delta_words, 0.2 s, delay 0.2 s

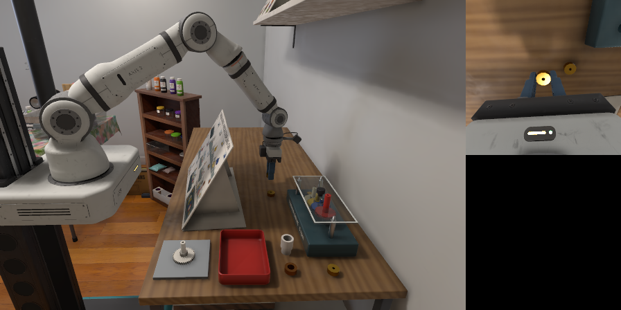R 143 467 918, -1 100 0, 5 0 -100, 26. Base. Camera 1324, 0 39 92, 100 -1 0

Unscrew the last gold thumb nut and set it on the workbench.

R left 2 down 42 away 2 cw 2 close 26 B500500500
